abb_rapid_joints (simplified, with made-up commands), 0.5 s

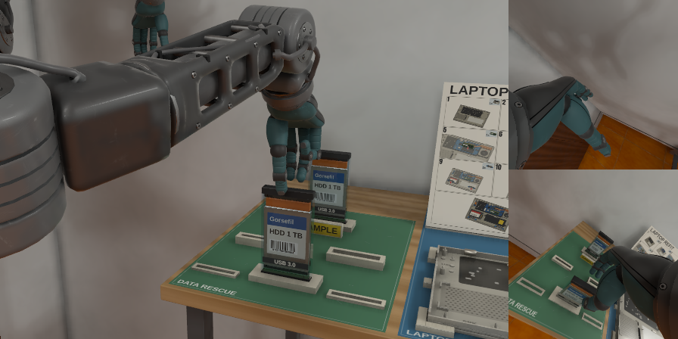R joints 75 40 -70 97 84 -65 -9, 566 -75 164, 1 -1 -100, 47 88 0, 51, tips 14 14 124, 23 80 126, 7 79 125, -10 40 66. L joints 10 133 -2 124 -73 96 -39, 351 462 301, 11 -4 -99, 40 -91 8, 96, tips 15 12 123, 21 -106 124, 4 -106 125, -13 -107 122. Torso joints 341. Camera 438 -750 373, 11 95 -28, 99 -11 1
T_ROB_R: MoveAbsJ [74.6,40.0,-69.5,97.2,84.0,-65.0,-8.5], v10, fine, tool0;
T_ROB_R: g_MoveTo 50.8;
T_ROB_R: Set_thumb [14.4,13.6,123.8];
T_ROB_R: Set_index [23.3,79.7,125.6];
T_ROB_R: Set_middle [6.5,79.2,125.1];
T_ROB_R: Set_ring [-9.9,40.0,66.0];
T_ROB_L: MoveAbsJ [9.7,133.0,-2.4,124.5,-73.4,96.3,-38.6], v10, fine, tool0;
T_ROB_L: g_MoveTo 96.0;
T_ROB_L: Set_thumb [15.0,12.0,123.1];
T_ROB_L: Set_index [21.1,-105.7,124.2];
T_ROB_L: Set_middle [4.0,-106.2,125.3];
T_ROB_L: Set_ring [-12.6,-106.8,121.6];
Set_torso [340.8];

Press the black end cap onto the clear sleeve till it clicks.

T_ROB_R: MoveAbsJ [78.2,52.1,-68.4,116.2,72.3,-67.4,-3.6], v200, fine, tool0;
T_ROB_R: g_MoveTo 51.0;
T_ROB_R: Set_thumb [14.6,12.9,123.8];
T_ROB_R: Set_index [23.3,79.7,125.7];
T_ROB_R: Set_middle [6.5,79.1,125.1];
T_ROB_R: Set_ring [-9.9,40.0,66.1];
